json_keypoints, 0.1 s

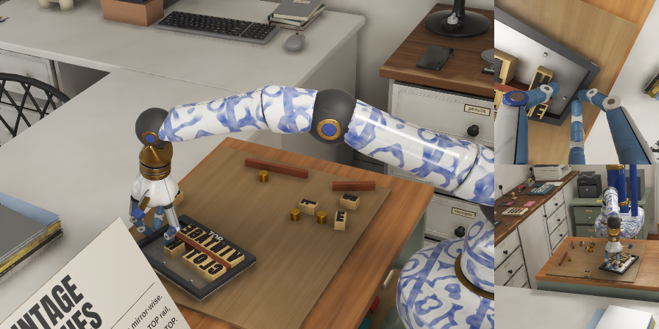R 704 185 51, 16 -2 -99, 95 -25 16, 25, tips 0 -38 146, 10 5 147, -10 6 147. Base. Camera -111 1139 988, 44 -72 -54, -87 -50 -5
{"arm": {"points": [685.0, 187.8, 169.7, 683.2, 190.8, 47.7, 725.7, 179.6, 54.9], "thumb": [0.0, -38.0, 146.4], "index": [10.0, 5.5, 146.7], "middle": [-9.7, 6.1, 146.9]}, "base": [0.0, 0.0, 0.000]}

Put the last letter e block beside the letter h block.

{"arm": {"points": [668.9, 189.3, 169.6, 667.0, 192.3, 47.5, 710.1, 181.0, 54.9], "thumb": [0.0, -38.1, 146.4], "index": [9.3, 6.0, 147.0], "middle": [-10.1, 7.0, 147.1]}, "base": [-0.1, -0.1, 0.000]}
